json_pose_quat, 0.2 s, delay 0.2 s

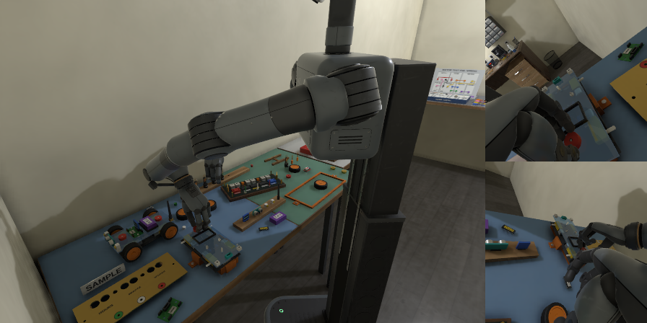R 407 -198 122, 0 1 -100, 11 99 1, 31, tips 17 14 109, 27 79 110, 6 44 75, -13 40 67. L 465 25 74, 0 0 -100, 75 -66 0, 17, tips 16 -30 124, 25 -65 125, 6 -62 125, -13 -40 67. Base. Camera 295 733 632, 1 -91 -42, -100 0 -4
{"right": {"position": [0.407, -0.198, 0.122], "rotation": [0.001, -0.055, -0.999, -0.003], "gripper": 0.031, "thumb": [0.017, 0.014, 0.109], "index": [0.027, 0.079, 0.110], "middle": [0.006, 0.044, 0.075], "ring": [-0.013, 0.040, 0.067]}, "left": {"position": [0.465, 0.025, 0.074], "rotation": [0.002, 0.911, 0.412, -0.001], "gripper": 0.017, "thumb": [0.016, -0.030, 0.124], "index": [0.025, -0.065, 0.125], "middle": [0.006, -0.062, 0.125], "ring": [-0.013, -0.040, 0.067]}, "base": [0.000, 0.000, 0.000]}

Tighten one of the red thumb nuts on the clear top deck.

{"right": {"position": [0.408, -0.198, 0.122], "thumb": [0.017, 0.013, 0.109], "index": [0.027, 0.079, 0.111]}, "left": {"position": [0.466, 0.025, 0.080], "rotation": [0.004, 0.989, 0.150, 0.000], "gripper": 0.010, "thumb": [0.017, -0.034, 0.123], "index": [0.025, -0.060, 0.124], "middle": [0.006, -0.062, 0.124]}, "base": [0.000, 0.000, 0.001]}
